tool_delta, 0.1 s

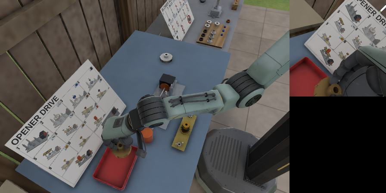R -119 647 279, 2 100 1, -98 1 22, 18, tips 19 35 149, 31 72 150, 9 73 149, -14 52 68. Camera 778, -3 79 61, 100 4 0

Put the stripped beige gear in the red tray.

R528514521498502498485t503519495i498489496m499493497r500499500
